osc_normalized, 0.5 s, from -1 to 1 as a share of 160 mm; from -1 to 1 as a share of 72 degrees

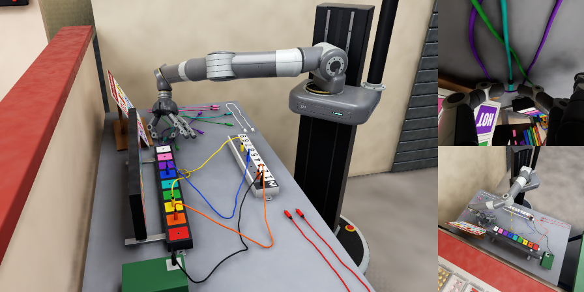R 325 -579 811, 44 27 -85, -25 95 17, 22, tips 0 -24 157, 30 123 158, 0 22 160, -30 119 162. Base. Camera 1370 366 1535, -74 -47 -48, -53 85 -1

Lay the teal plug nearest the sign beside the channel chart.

[-0.001, -0.001, 0.084, 0.000, 0.000, 0.000, 0.69, 0.000, 0.000, 0.000, 0.000, 0.000, 0.000, 0.000, 0.000, 0.000, 0.000, 0.030, -0.026, 0.000, 0.000, 0.000]
